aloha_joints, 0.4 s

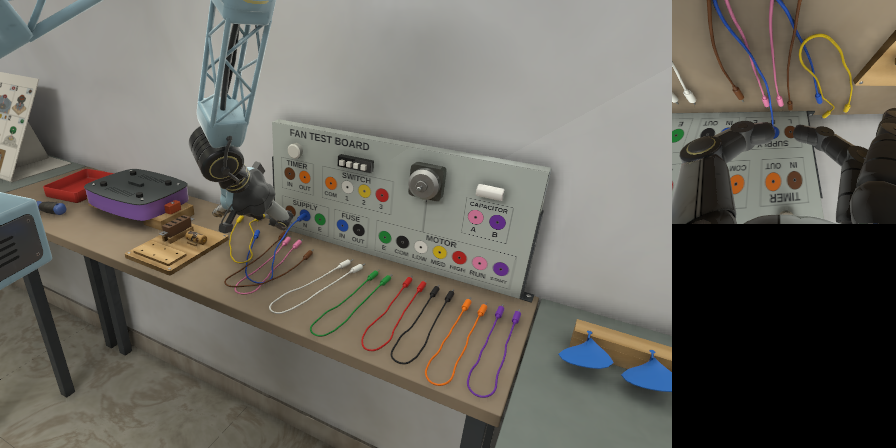R joints 40 57 31 124 16 -34 -126, 722 -109 99, 62 -2 -78, 14 99 9, 22, tips 0 -24 158, 30 125 157, 0 22 160, -30 124 157. Torso joints 645. Camera -171 -590 601, 84 29 -45, 34 -94 2
[0.693, 0.989, 0.544, 2.167, 0.272, -0.596, -2.194, 0.15, 0.000, -0.024, 0.158, 0.030, 0.125, 0.157, 0.000, 0.022, 0.160, -0.030, 0.124, 0.157, 0.645]

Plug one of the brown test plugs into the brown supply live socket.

[0.944, 1.069, 0.591, 2.158, -0.067, -0.499, -2.234, 0.14, 0.000, -0.024, 0.158, 0.030, 0.124, 0.157, 0.000, 0.022, 0.160, -0.030, 0.124, 0.157, 0.644]
